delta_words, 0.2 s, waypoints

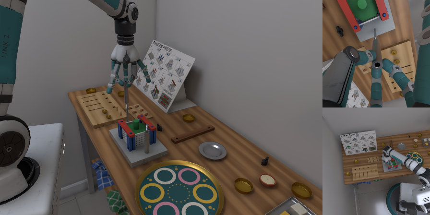R -124 358 826, -3 100 -3, -71 0 70, 12, tips 0 -14 146, 99 -32 140, 9 12 146, -8 11 146, -89 -29 145. Base. Camera 1416, 2 49 87, 100 -3 0

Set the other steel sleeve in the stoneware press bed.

R down 4 tipaway 0 close 12t500514492i500500500m495488493r507490493l500500500 B500500500
